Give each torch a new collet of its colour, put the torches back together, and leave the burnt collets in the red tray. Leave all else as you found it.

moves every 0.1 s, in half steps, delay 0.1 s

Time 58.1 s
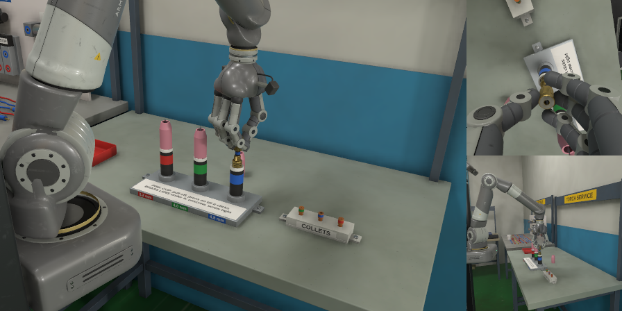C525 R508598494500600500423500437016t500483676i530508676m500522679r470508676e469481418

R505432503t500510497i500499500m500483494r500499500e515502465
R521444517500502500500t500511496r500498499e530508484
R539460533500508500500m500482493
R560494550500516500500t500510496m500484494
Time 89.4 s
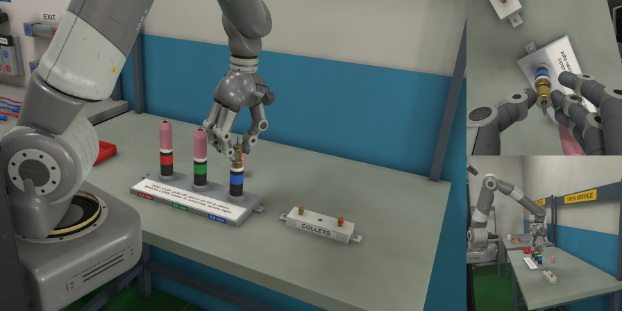C525 R507605493497600498417497445017t500478676i530528678m500519680r470528678e482486414

Rt500499499
Rt500498499
Rt500501500i500496500m500494498r500496500
R501502502500502497500t500499500i500488500r500489500
R502500503502502496500i500488500r500488500
R505500503t500501500i500501500m500494498r500501500
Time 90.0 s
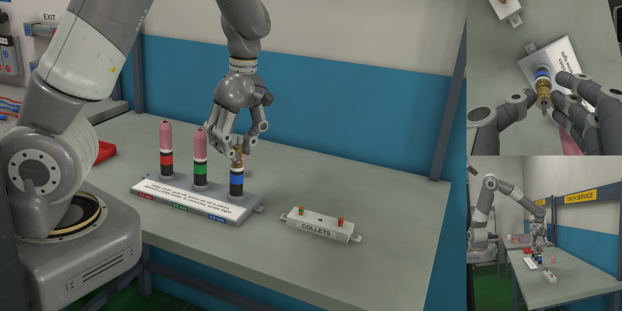C525 R507605494498600499416498445019t500476676i530519678m500519680r470519678e481485414

R508500504502504496500t500514495i500499498m500487495r500499498
R508502504502514496500t500527487i500492495m500479491r500492495
R505500503502530499500t500534482i500484493m500473488r500484493
R503500500500562500500t500530484i500488495m500471487r500488495
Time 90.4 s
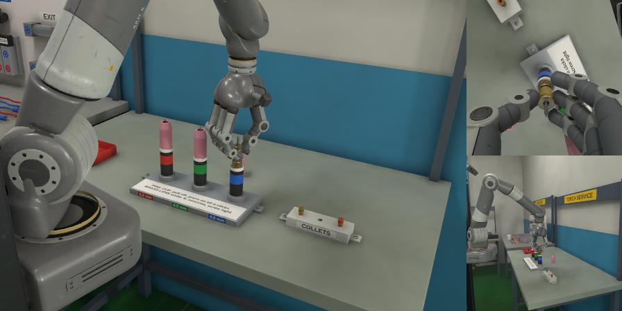C525 R508605494500600500410500456015t500484673i530511674m500522680r470512673e480485415

R500500497500592500500i500493498m500467487r500493498
R499498496500604497500i500497500m500464486r500497500
R498498497500606497500t500527485i500498500r500498500
R498498497499604498500i500498500m500463485r500498500
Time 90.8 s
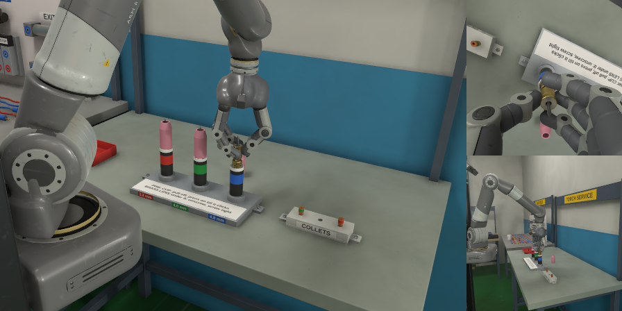C525 R509605493499600500404499529014t500486673i530504672m500523681r470505672e474483417

R496498498499602498500
R496500498500602497500
R494500499500602497500
R496498501499600498500
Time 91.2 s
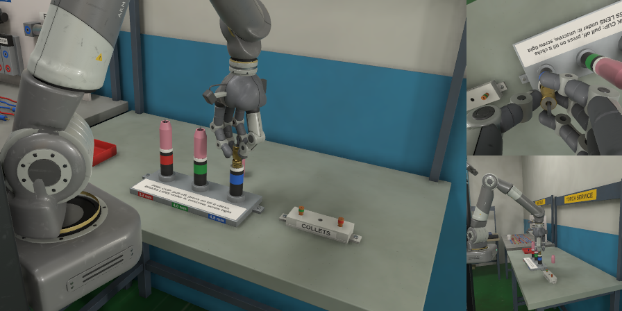C525 R508605492500600501444499583014t500486673i530503672m500523681r470503671e471482419

R496498501497600500500t500528486i500499500m500462485r500499500
R496500501499600498500
R495500504499600498500
R495500504497600500500t500527486i500501500r500501500
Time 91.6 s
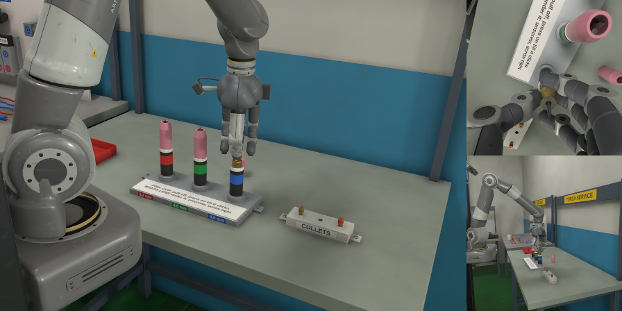C525 R507605492500600501518499598014t500486674i530502672m500523681r470503671e466481421

R498500504498600501500t500523488i500503501m500466487r500503501e498500507
R498500504500598500500t500521489i500504501m500468488r500504501
R499500506500598500500t500520491m500466487r500503502
R499502506498598501500i500502501r500502501
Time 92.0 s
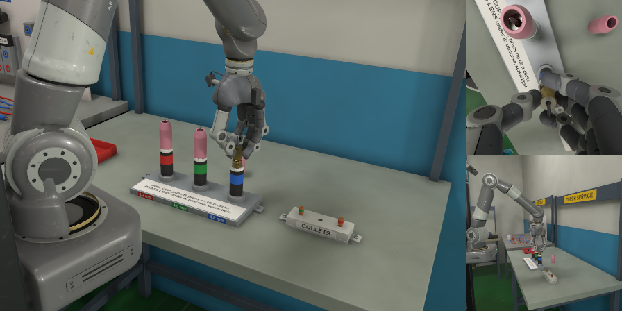C525 R506605493500600501586499551015t500485674i530506672m500523681r470506673e464480423

R501502504498596501500t500521490
R501502504498596501500
R501502504498596501500
R501502504500598500500t500519490i500501500m500468487r500501500
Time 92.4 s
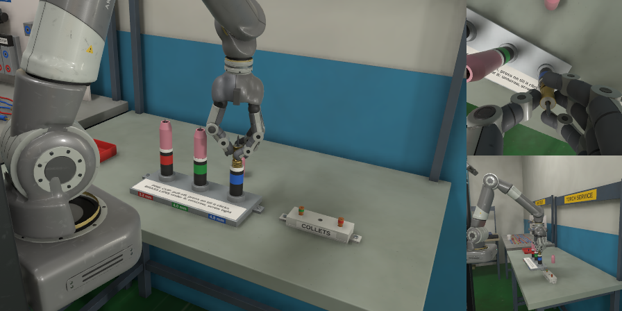C525 R506605494500600500598500479015t500485675i530506673m500523681r470507673e462480425

R502502503500600500500t500519491
R502502503500600500500
R504502502501600502500
R504502502501600502500t500520490m500467487
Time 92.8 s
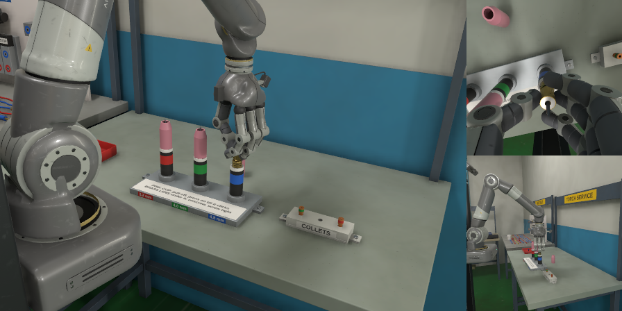C525 R507605494500600500556500417015t500485675i530507673m500523681r470508673e461480427

R504502502500600500500e502502503
R503502500500602500500
R504502499501602502500
R504502499501600502500
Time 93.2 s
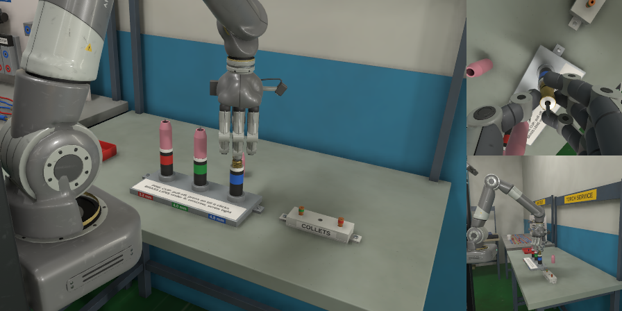C525 R508605495500600500482500402015t500485675i530507673m500523681r470508673e460481428

R503502498500594500500
R502502499500564500500
R500502500502532499500
R500502500502518499500t500521490i500499500m500466486r500499500
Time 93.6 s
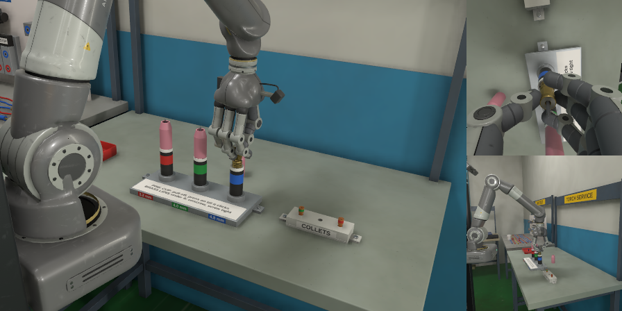C525 R508605494500600500437500423015t500485675i530507673m500523681r470508673e459481429

R500502500500516500500
R500502500500514500500
R499502498502514499500e482500509
R499502498502516499500t500519491e472500520
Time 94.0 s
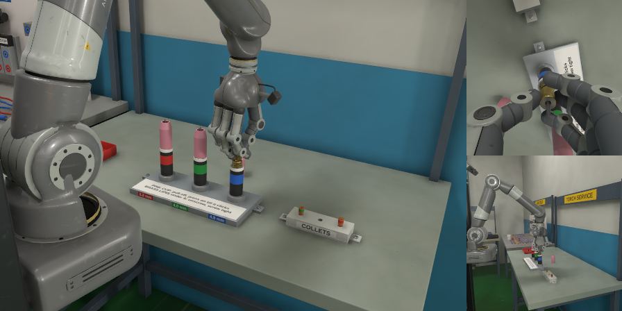C525 R508605494500600500428500431015t500485675i530507673m500523681r470507673e458481430

R499502498500516500500e472500522
R499502498500514500500e470502524
R499502498502514499500e469504522
R499502498502514499500t500518492i500501501m500467487r500501501e470504524
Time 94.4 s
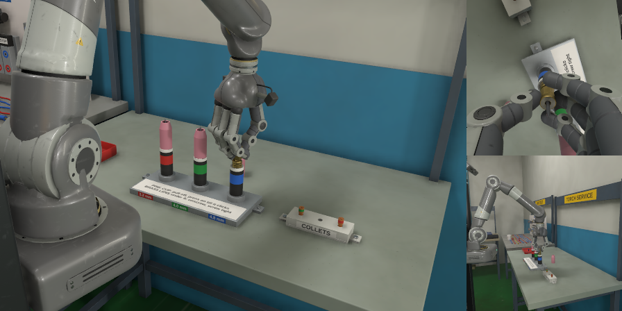C525 R508605494500600500420500440015t500485675i530506673m500523681r470507673e452481435

R500502500500514500500e471506525
R500502500499516498500e471506525
R500502500499516498500e470506524
R500504500500518500500t500516493i500501500m500468487r500501500e465510530
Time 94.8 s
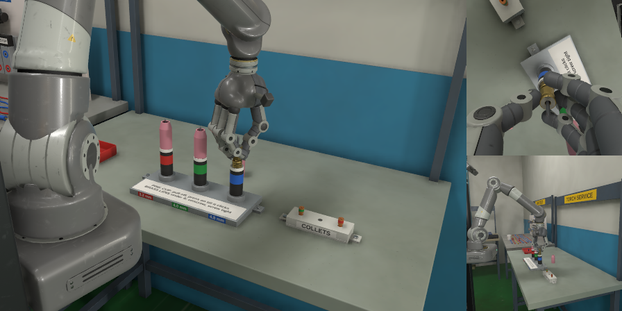C525 R508605494500600499413499451015t500484675i530507674m500522681r470508674e445483441

R499504498502524499500e453516540
R499502498502530499500t500515493e445522549
R500502500500534500500t500516493e442530556
R502504499499534498500e444536558
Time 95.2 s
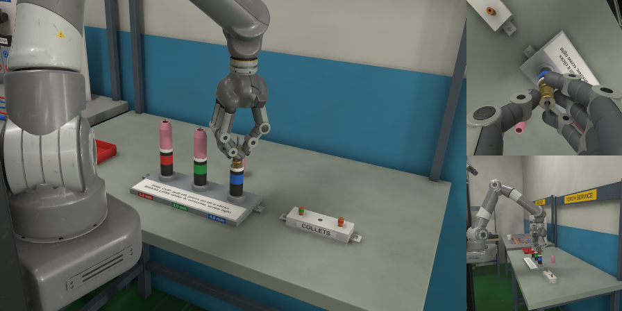C525 R508605494499600500404499471015t500484675i530508674m500522681r470509674e435487451

R502502499499534498500t500518492e445540559
R502502499500534500500e446548561
R500502500502526499500e459540548
hold
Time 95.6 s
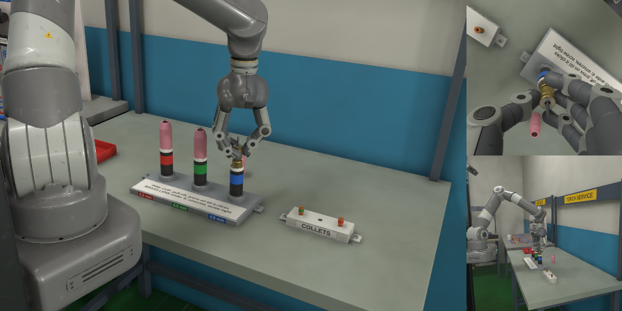C525 R508605493500600500400500495015t500484675i530508674m500522681r470509674e424496462

hold
hold
Rt500513494m500475491e493508508
R498502501t500505498m500491498
